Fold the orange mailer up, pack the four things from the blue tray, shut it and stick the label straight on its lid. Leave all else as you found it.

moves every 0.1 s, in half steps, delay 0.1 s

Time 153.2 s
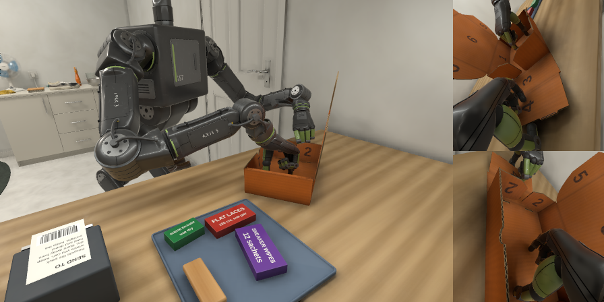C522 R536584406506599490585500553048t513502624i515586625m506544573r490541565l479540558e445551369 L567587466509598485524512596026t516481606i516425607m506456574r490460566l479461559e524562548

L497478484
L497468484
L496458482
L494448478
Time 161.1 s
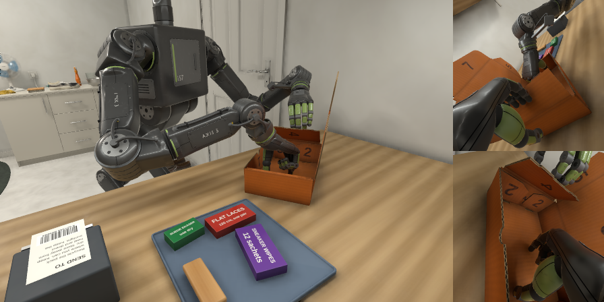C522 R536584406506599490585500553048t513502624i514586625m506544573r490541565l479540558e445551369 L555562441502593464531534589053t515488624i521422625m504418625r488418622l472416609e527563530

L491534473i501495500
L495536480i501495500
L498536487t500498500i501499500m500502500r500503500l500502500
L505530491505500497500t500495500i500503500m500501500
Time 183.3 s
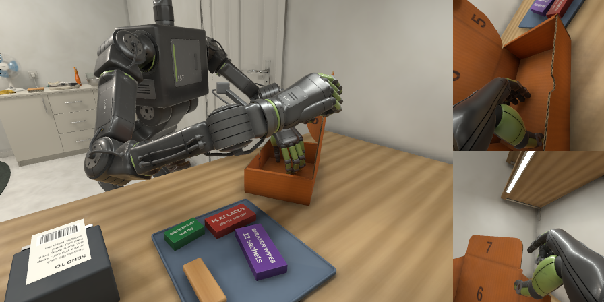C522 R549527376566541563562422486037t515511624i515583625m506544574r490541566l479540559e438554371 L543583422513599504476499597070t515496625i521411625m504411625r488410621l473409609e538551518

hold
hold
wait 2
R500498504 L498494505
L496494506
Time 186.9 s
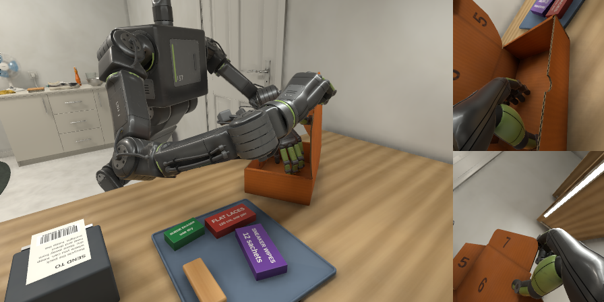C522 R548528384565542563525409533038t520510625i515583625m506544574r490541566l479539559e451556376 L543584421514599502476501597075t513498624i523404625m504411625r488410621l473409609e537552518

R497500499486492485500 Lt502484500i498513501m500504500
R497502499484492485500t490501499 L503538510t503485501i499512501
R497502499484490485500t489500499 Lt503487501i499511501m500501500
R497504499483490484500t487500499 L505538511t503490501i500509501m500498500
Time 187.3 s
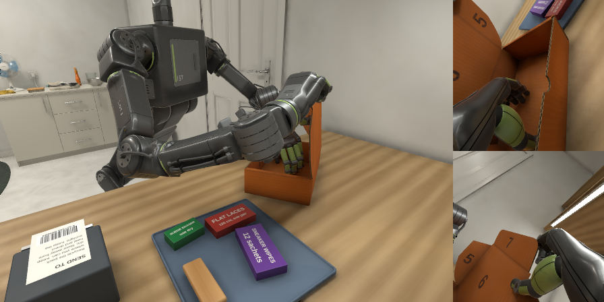C522 R546528385565541564514411544038t521511624i514583625m506544574r490541566l479539559e454554375 L542584421514599502476502597073t512498624i521405625m504414625r488410621l473409609e537552518

R498506501480490481500t486500499 Lt503492501i500508501
R496510500475486476500t485500499 Lt503494501i500507501
R494514501473486476500t484499499i502499501 Lt503495501i500506501m500499500
R496518502476488478500t484498498 Lm500499500
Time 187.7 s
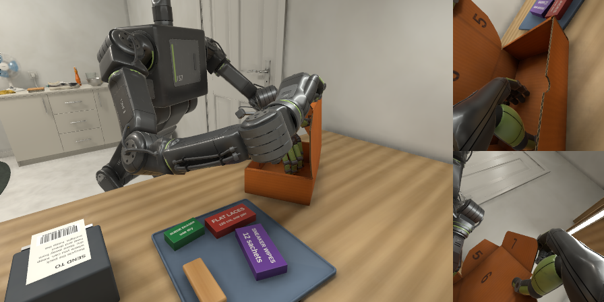C522 R544530385565541564496418557034t519515624i514584625m506544574r490541566l479539559e457552375 L542584421514599502476502597074t512498624i521406625m504412625r488410621l473409609e537552518

R498522501481490483500t484496498 L505540511t503493501i500506501
R498526501486492489500t484493498i503498500 Lt503492501i500507501
R499532503494498496500t485490499 Lt503491501i500507501
R501536502503504505500t487487500i504495500 Lt504490501i500508501m500501500
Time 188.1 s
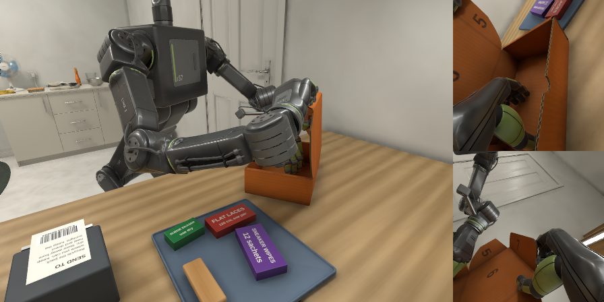C522 R542533385566540563486424563030t512520623i513586625m506544574r490541566l479539559e458552375 L542584421514599502476502597074t512498624i521406625m504412625r488410621l473409609e537552518

R503540501510506511500t490484500
R504540503512508516500t493484500i504492500e475520508
R506540504516510519500t495486499i503491500e471520509
R508538503519512520500t498490499i502490500
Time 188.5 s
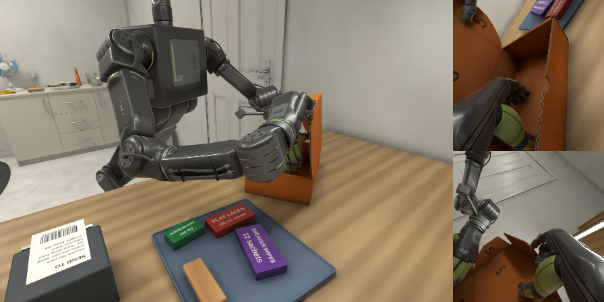C522 R542539386566540563498417555045t505506624i516587625m506544574r490541566l479539559e453556377 L542584421514599502476502597074t511498624i521406625m504413625r488410621l473409609e537552518

R508528503515510517500t502496500i501490500
R508520503508506512500t508504501i501489500
R507510501496500502500t509508501i500489499m500499500l500499501 Lt504491501
R506498499488494493500t507508501i500488500
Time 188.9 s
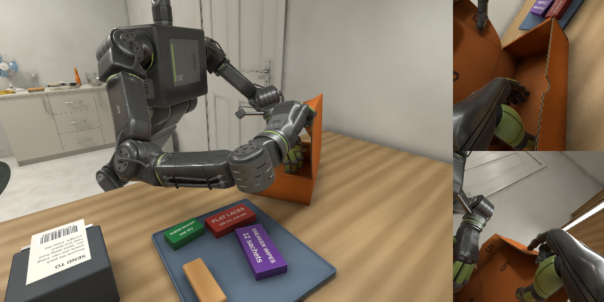C522 R542542386566540563504414550044t511506624i517586625m506544574r490541566l479539559e451558378 L542584421514599502476502597074t511498624i521406625m504413625r488410621l473409609e537552518

R505490497483490488500
R502486495483490488500i500490500
R500474487486490489500t501501500i499491499
R499458474489492492500i499493499
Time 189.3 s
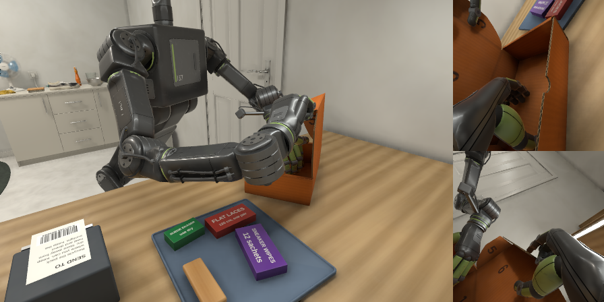C522 R542537384566541563492420560036t515510625i516579625m506543574r490541566l479539560e455554375 L542584421514599502476502597074t512498624i521406625m504413625r488410621l473409609e537552518

R496460469498500501500
R495476471509506509500i500498500
R493486472514508515500i500501500
R495488471517510516500i500502500
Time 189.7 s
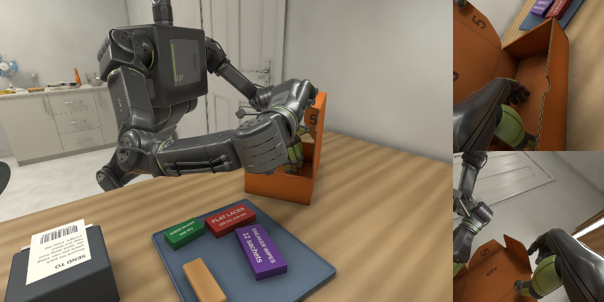C522 R540531378565541563497418557034t515511624i515576625m506543574r490541566l479539560e454550372 L542584421514599502476502597074t512499624i521406625m504413625r488410621l473409609e537552518

R498492481512508510500i500503501
Ri500505501
R504500500501500502500i500505500
R504500500
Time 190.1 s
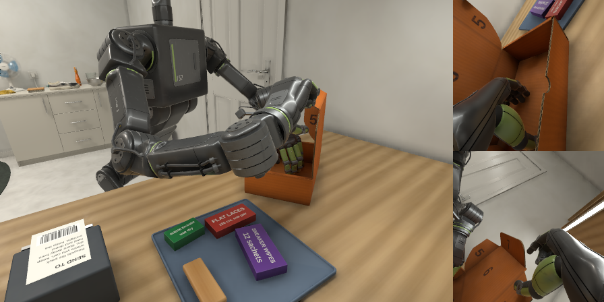C522 R539530375566541563503415552037t515511624i515581626m506543574r490541566l479539560e453551372 L542584421514599502476502597074t512499624i521406625m504413625r488410621l473409609e537552518

Rt500499500i500503500
R500506491506504508500t500487500i500514500
R496512478516508519500t500484500i500515500
R494518470521510525500t500487500
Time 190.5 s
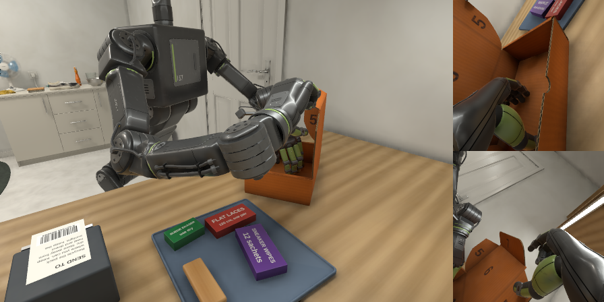C522 R538531373564542564510413547053t515501625i515594626m506543574r490541566l479539560e451551371 L542584421514599502476502597074t512499624i521406625m504413625r488410621l473409609e537552518

R495518467523510529500i500505500e473500491
R493520468523510529500e471498490
R494520470525510528500e471500492
R496518469525512528500e475500494
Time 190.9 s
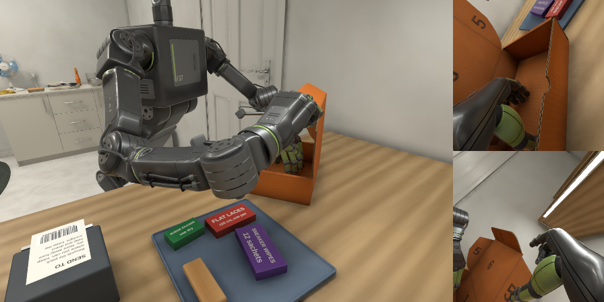C522 R536535366560544567532410530061t515495625i515599626m506543574r490541566l479539560e445551369 L542584421514599502476502597074t512499624i521406625m504413625r488410621l473409609e537552518

R496520469523512529500
R496518469522510527500
R499520471523510529500
R506520475523510529500
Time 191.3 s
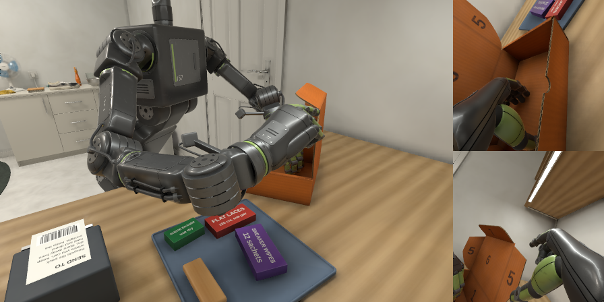C522 R534539359556545570554416510061t515495625i515599626m506543574r490541566l479539560e441550368 L542584421514599502476502597074t512499624i521406625m504413625r488410621l473409609e537552518

R509520478523510529500
R515520480523512529500
R520520481522512527500
R523522484522510527500
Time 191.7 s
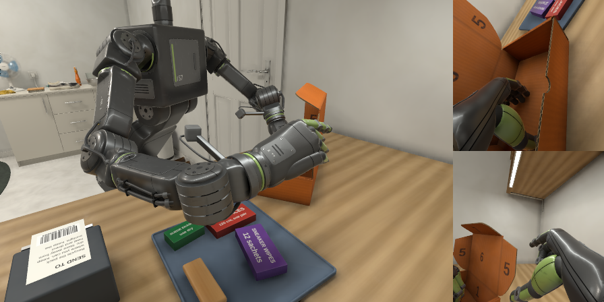C522 R537543354552544573570430492061t515495625i515599626m506543574r490541566l479539560e440549367 L542584421514599502476502597074t512499624i521406625m504413625r488410621l473409609e537552518

R527520487523510529500
R531520490523512529500
R534522492523512529500e507488492
R536522492523510529500e512486492
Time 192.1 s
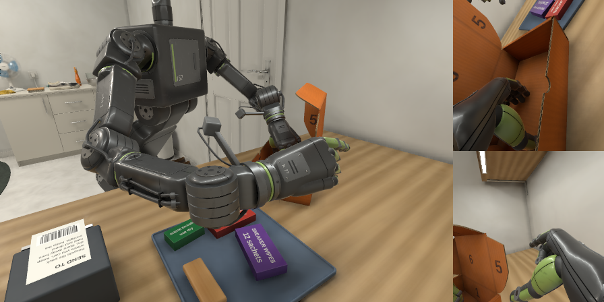C522 R542548352549542577583450475061t515495625i515599626m506543574r490541566l479539560e442547366 L542584421514599502476502597074t512499624i521406625m504413625r488410621l473409609e537552518

R536522492522510527500e517488494
R537522493522512527500
R537522493523512529500
R535522494523510529500
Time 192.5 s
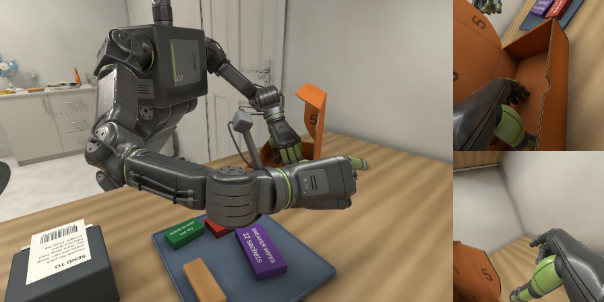C522 R550553350547538580588474461061t515495625i515599626m506543574r490541566l479539560e446545365 L542584421514599502476502597074t512499624i521406625m504413625r488410621l473409609e537552518

R533522495523510529500
R532518502521510525500
R529516510517508521500
R526512525509506514500
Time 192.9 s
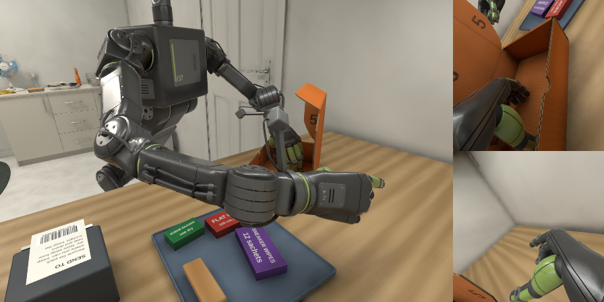C522 R556557351545534582588498453061t515495625i515599626m506543574r490541566l479539560e451542364 L542584421514599502476502597074t512499624i521406625m504413625r488410621l473409609e537552518

R521504543
R514500538500500500500
hold
hold
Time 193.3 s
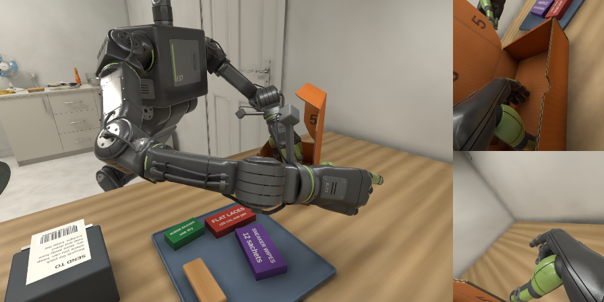C522 R559557357545534582588500452061t515495625i515599626m506543574r490541566l479539560e449544365 L542584421514599502476502597074t512499624i521406625m504413625r488410621l473409609e537552518

hold
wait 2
R506504499
hold
hold
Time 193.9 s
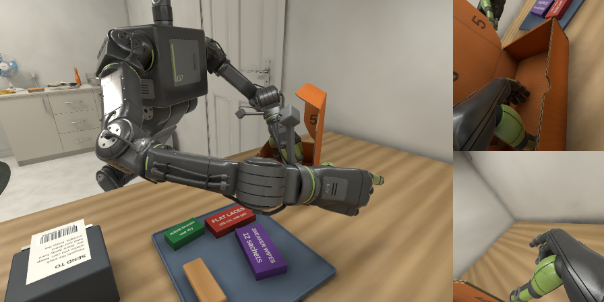C522 R559558357545534582588500452061t515495625i515599626m506543574r490541566l479539560e450544366 L542584421514599502476502597074t512499624i521406625m504413625r488410621l473409609e537552518

R504500498
hold
R503500501
R484500508
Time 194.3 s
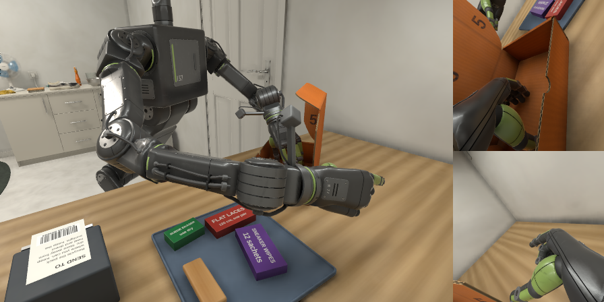C522 R559557357545534582588500452061t515495625i515599626m506543574r490541566l479539560e450544366 L542584421514599502476502597074t512499624i521406625m504413625r488410621l473409609e537552518

R460498519e438504488
R454498529498500501500
R459498535
R473498546500496500500t501496499
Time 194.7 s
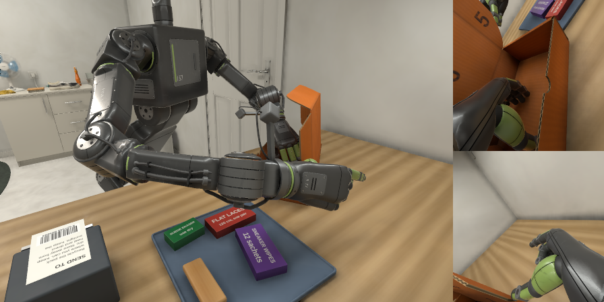C522 R550557362546535582587500451056t513500625i515599626m506543574r490541566l479539560e437545363 L542584421514599501476502597074t512499624i521407625m504413625r488410621l473409609e537552518

R487498555500494500500t503494499
R502500559501492502500t504493499
R513500558503492501500t504492499
R521500548500502500500
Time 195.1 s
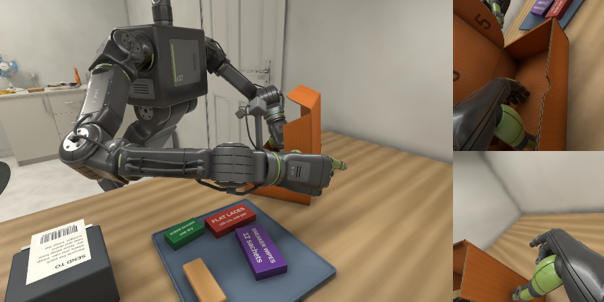C522 R548557374541534584590500456061t514496625i515599626m506543574r490541566l479539560e434546364 L542584421514599501476502597074t512499624i521407625m504413625r488410621l473409609e537552518

R523502533500516500500t503495499
R524500522500524500500t503498499
R526498516500524500500
R527498509500520500500t502501500
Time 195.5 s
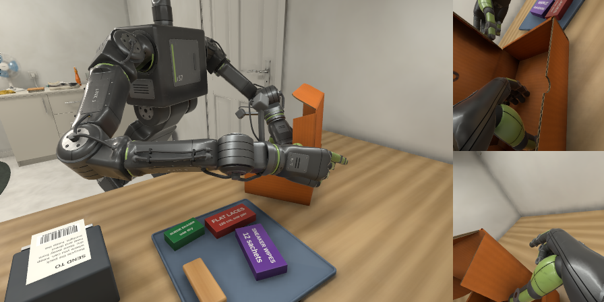C522 R553557379553535578583500444066t516491623i515599626m506543574r490541566l479539560e432545363 L542584421514599502476502597074t512499624i521407625m504413625r488410621l473409609e537552518

R527500505502516499500t501502500e507482488
R521500503502510499500t501504501e507486492
R513500500500504500500t501505501
R496502497498494501500t500505501
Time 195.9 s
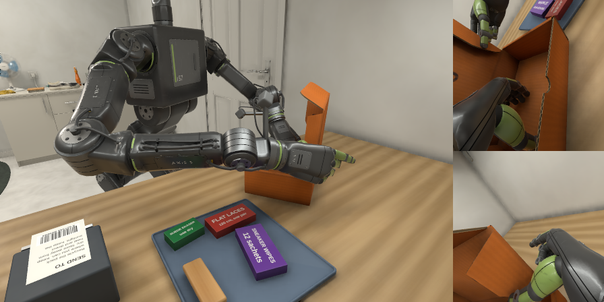C522 R556557380558534574578500438064t516492623i515599626m506543574r490541566l479539560e434542361 L542584421514599501476502597074t512499624i521406625m504413625r488410621l473409609e537552518

R476504496499480503500
R471504492501476502500t500504501
R479502488500478500500t499503501
R484502485500480500500
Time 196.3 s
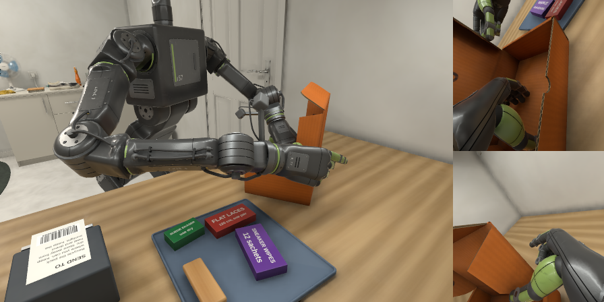C522 R550557378546534582587501451060t516496624i515599626m506543574r490541566l479539560e432544363 L542584421514599502476502597074t512499624i521406625m504413625r488410621l473409609e537552518

R483502484500482500500
R481502469500494500500
R476500450500506500500t499499500
R482500458500508500500
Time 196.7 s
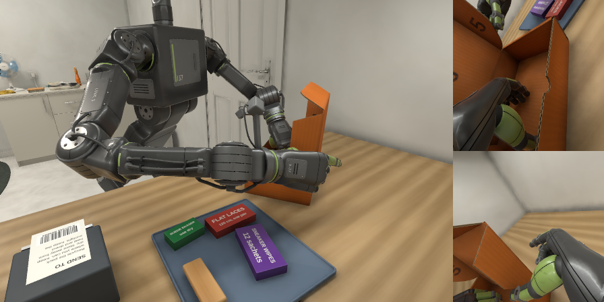C522 R545557371542534584590500456059t516497625i515599626m506543574r490541566l479539560e431545363 L542584421514599502476502597074t512499624i521406625m504413625r488410621l473409609e537552518

hold
R504502498501502502500t500499500
hold
R504500500
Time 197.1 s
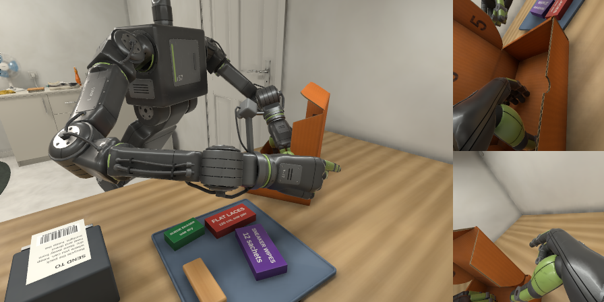C522 R544557369544534583589500454061t515495625i515599626m506543574r490541566l479539560e429544363 L542584421514599502476502597074t512499624i521406625m504413625r488410621l473409609e537552518

hold
Rm500500503
Rt500498500i502503500m499503518r500498509l501499503
Rt500495499i504505499m498523541r498507535l501498519
Rt500494499i505506499m498545545r496537553l498518543
Rt500495499i504504499m499554533r495559545l493553543
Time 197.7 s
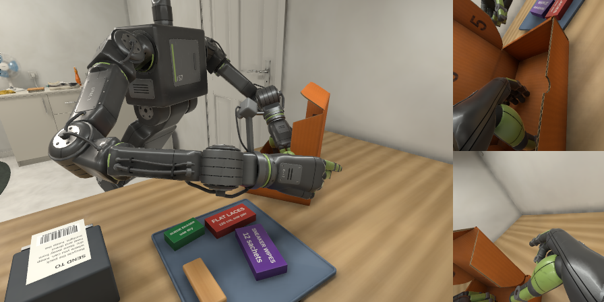C522 R544557369544534583589500454071t515492624i518602625m505552604r490540589l480536572e429544363 L542584421514599502476502597074t512499624i521406625m504413625r488410621l473409609e537552518

Rm500543512r498555522l490564523
Ri501501500m500523502r501535502l494546502
Rm500510499r502516498l499520494
Rl501508496
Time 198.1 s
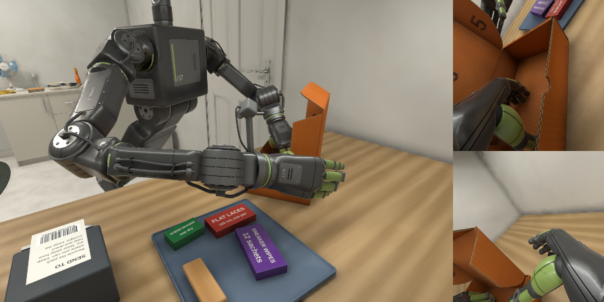C522 R544557369544534583589500454096t515488623i521605625m504604626r487602622l471599605e429544363 L542584421514599502476502597074t512499624i521406625m504413625r488410621l473409609e537552518

L506538513
R494496483 L506518513
R480492463 L504488513
R464488444 L499446512t503492500
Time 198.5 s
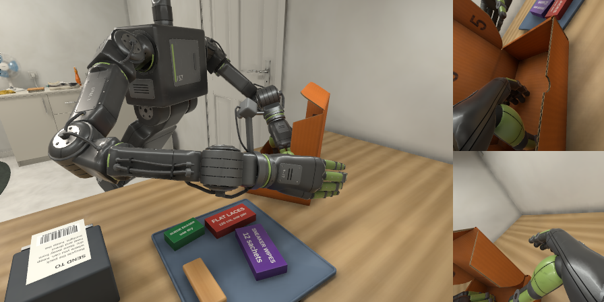C522 R543557366544534583588501453096t515488623i521606624m504606626r488607622l472604602e428544362 L543583422514599503476501597069t514494625i521407625m504413625r488410621l473409609e538552519

R452488439498500501500t500506501i500495501m500497499r500497500l500498501e479480488 L487406511t501504500i500501500m500498500
R455490453491496500500t500510501i500492501m500489499r500489500l501492504e485478487 L480396527500500500500
R472492474485492501500t500509501i500492501m500490500 L481416543499500503500t500506500i500497500
R489496492i500494500m500494500r500495500 L491456531
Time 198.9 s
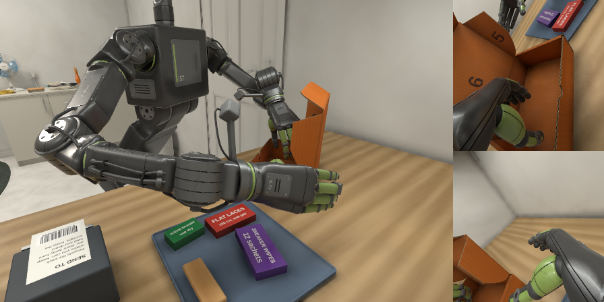C522 R534555354542538583589499455089t515495624i521599625m504599625r488600622l472600605e425539360 L540565426513599503476500597068t515494625i521412626m504411625r488410621l473409609e542546519

Rt500505501r500498500 Li500499500
Rt500501500m500499500
hold
hold
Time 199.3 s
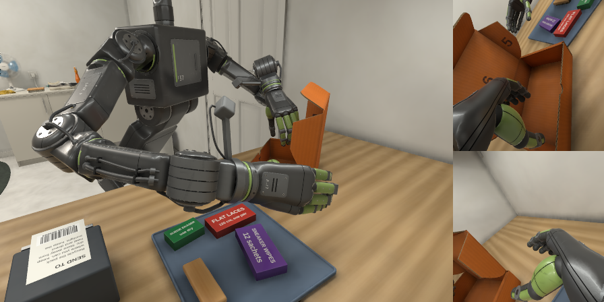C522 R534555354541540582590498457081t515500625i521595625m504596625r488596622l473596606e425539360 L540562428512599503476500597070t515496625i521411626m504411625r488410621l473409609e543545519

hold
R495494503497500499500 L496490511
R489494501494498501500 L494480521501502502500
R487494495483492502500 L493464550500502504500
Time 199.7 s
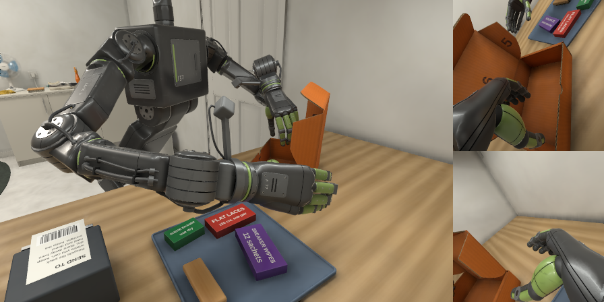C522 R533555353541541582590497457081t515499624i521595625m504595625r488596622l473596606e424538359 L539561429512599503476500597070t515496625i521410626m504411625r488410621l473409609e543544520

R484496490472486502500 L495454582499502507500t500496500i500504500m500505500r500505500l500505501
R484496490466484503500 L514456598497502508500l500505501
R482498491466484503500 L536466598497504508500i500504500m500505500r500505500l499503500
R482500491467484505500 L553474592499504507500t500497500i500504500m500505500r500505500l499499499
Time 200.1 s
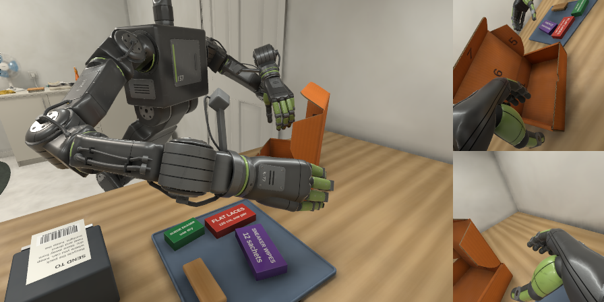C522 R529555351532558575594491467081t515499624i521595625m504595625r488596622l473596606e425535357 L540552446507600501478500597063t515493625i521414626m504415625r488414621l474417611e545541537

R481502489467484505500 L561478588499502507500t500497500i500504500l499497498
R482502491466484503500 L563480585499502507500t500497500i500504500l499497498
R482502491466484503500 L559480580499502507500t500501500i501500500m499500500l499492498
R480502492467484505500 L547484564t500495500i500503500m500502500
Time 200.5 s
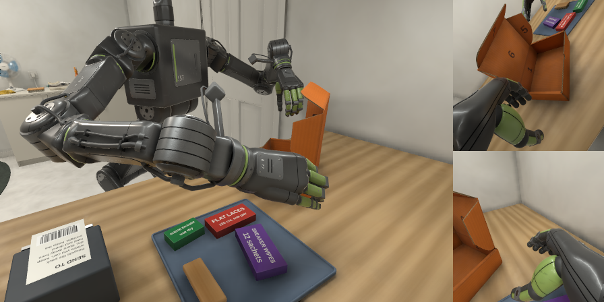C522 R525557348522576561597487482081t515499624i521595625m504595625r488596622l473596606e425531356 L554548465502600500480500598056t515490625i521418626m504419625r488418621l474418611e543536557

R480502492469484504500 L530490543499500503500t500497500i500501500m500501500l499497498
R482502491468484502500 L515494522t500494500i500504500m500502500l500504500
R480502492466484503500 Lt499500500i500499500m500499500l500505500
R480504492466484503500 Li500499500
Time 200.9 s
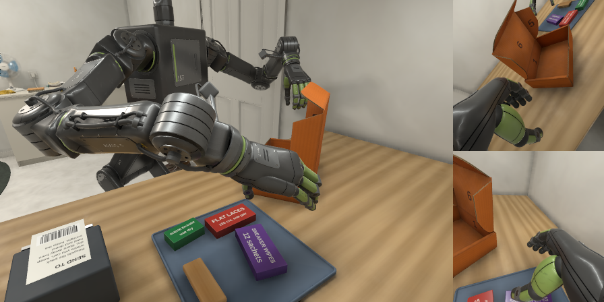C522 R521559344513590542599487497081t515499624i521595625m504595625r488596622l473596606e423528355 L559546473500600499480501598051t515486625i521420626m504420625r488418621l473415609e541534562

R481504494468484502500
R481504494467484505500 Lt500501500
R481504494467484505500
R480502492466484503500
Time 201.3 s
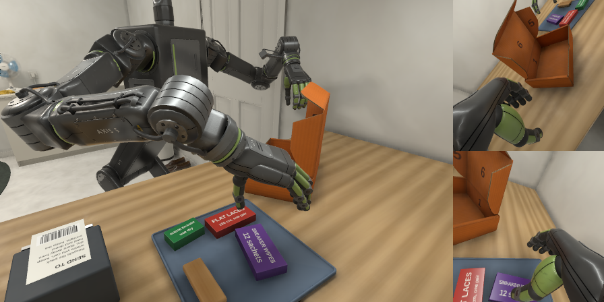C522 R516561341506598519599491513081t515499624i521595625m504595625r488596622l473596606e420525354 L559546473500600500480500598053t515487625i521419626m504419625r488418621l473416609e541534561

R479504493468484502500
R479506493468484502500
R481506494469486504500
R488502497481492502500
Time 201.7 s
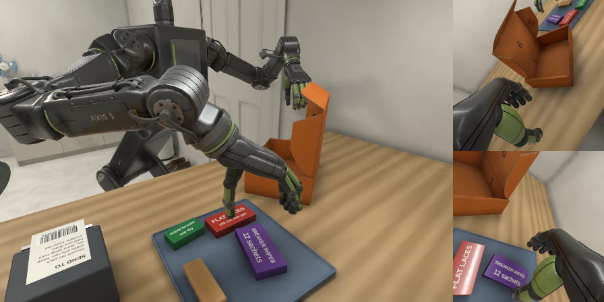C522 R512563338504600495597498526081t515499624i521595625m504595625r488596622l473596606e416522354 L559546473500600500480500598053t515487625i521419626m504419625r488418621l473416609e541534561

R496498502
hold
R501496502500500500500
R499502503t500499500i500501500m500501500r500501500l500501500
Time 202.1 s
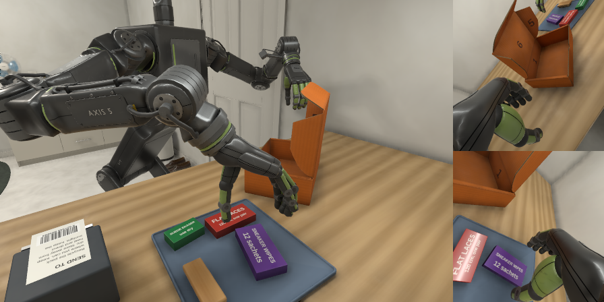C522 R511563338503599490596500528081t515499624i521595625m504595625r488596622l473596606e415521354 L559546473500600500480500598053t515487625i521419626m504419625r488418621l473416609e541534561

R499524507
R498546510
R499558512498498501500e502514504
R500560509e502514504
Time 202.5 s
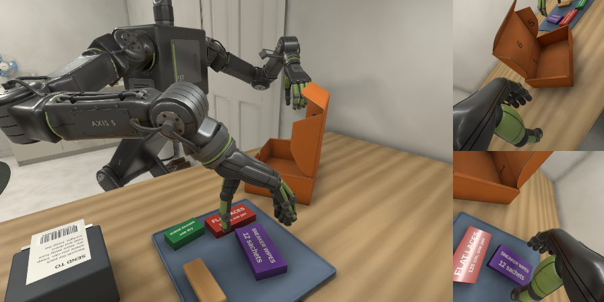C522 R511572339503599490596500529083t515498624i521596625m504596625r488597622l473597606e415524354 L559546473500600500480500598053t515487625i521419626m504419625r488418621l473416609e541534561

R500554504500500500500
R499546503
R499524503
R499506503
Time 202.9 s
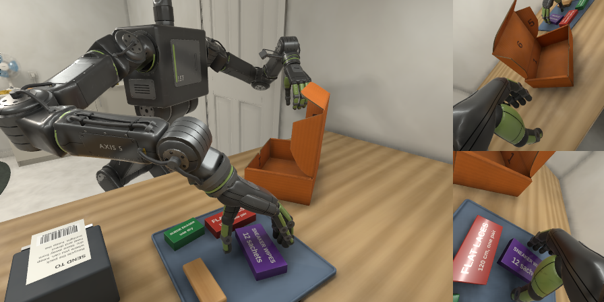C522 R511582340503599490596500529083t515498624i521596625m504596625r488597622l473597606e416527355 L559546473500600500480500598053t515487625i521419626m504419625r488418621l473416609e541534561

hold
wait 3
R497496504
R495492504
hold
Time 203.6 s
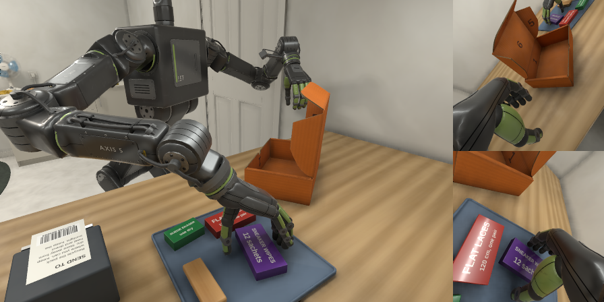C522 R511582340503599490596500529083t515498624i521596625m504596625r488597622l473597606e415526355 L559546473500600500480500598053t515487625i521419626m504419625r488418621l473416609e541534561

hold
hold
Rt500512500i500489500m500489500r500490500l500491503
Rt500513500i500487500m500488500r500488500l500489503
Rt500512500i500488500m500488500r500488500l500488502
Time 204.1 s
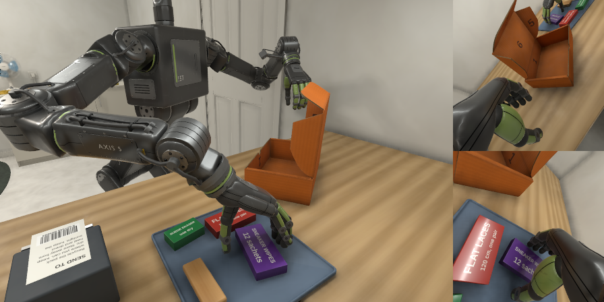C522 R511581340503599490596500529072t515503624i521590625m504591625r488592622l473591609e415526355 L559546473500600500480500598053t515487625i521419626m504419625r488418621l473416609e541534561

Rt500511500i500502500m500488500r500488500l499491500
Rt500511500m500488500r500488500
Rt500502500i500497500m500501500r500495500l500498499
Rt500505500i500491500m500501500
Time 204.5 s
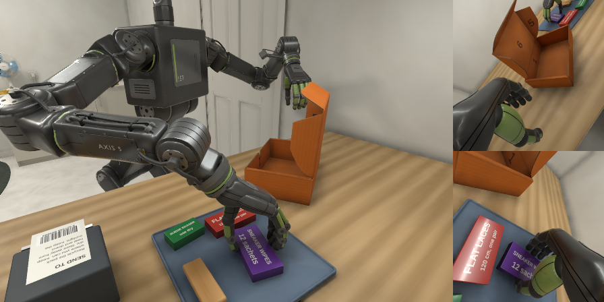C522 R511581340503599490596500529056t515513625i521588625m504580626r488577622l472579610e415526355 L559546473500600500480500598053t515487625i521419626m504419625r488418621l473416609e541534561

Rt500510499i500489500m500500499r500502500
Rt500509499l500501500
Rt500511498i500493499m500495499r500496500l500498500
Ri500492499l500497500
Rm500495499r500495500
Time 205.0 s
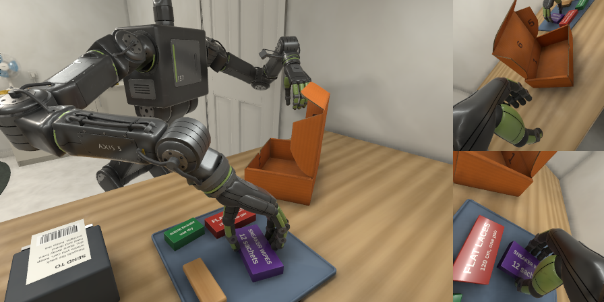C522 R511581340503599490596500529051t515515624i521580625m504580625r488576622l473577609e415526355 L559546473500600500480500598053t515487625i521419626m504419625r488418621l473416609e541534561

Rt500511499r500497500
R496486502
R496460502
R497432512
R491418537500498500500
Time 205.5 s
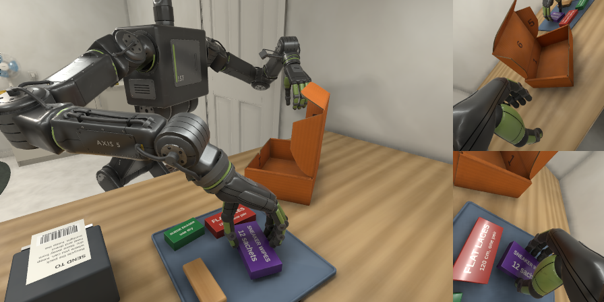C522 R510576340503599490596500529051t515515624i521580625m504580625r488575622l473576609e414523354 L559546473500600500480500598053t515487625i521419626m504419625r488418621l473416609e541534561

R484424563500496500500
R478444588500494500500
R481462603500492500500
R492476608502492499500
